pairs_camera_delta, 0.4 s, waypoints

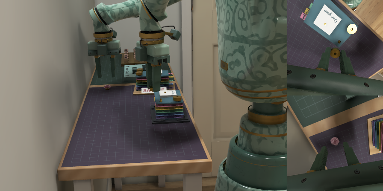R -136 -79 1433, 5 95 29, 99 -2 -11, 40. L 28 -27 1093, 4 95 31, 43 26 -86, 23. Base. Camera 406, -5 -95 -30

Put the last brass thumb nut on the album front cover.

R: position x=+0 y=+0 z=+0 | L: position x=+6 y=+1 z=+0 rotation rx=-0.1 ry=-0.5 rz=-0.3 grip=-5 | base forward=+0 left=+0 turn_left=+0.0
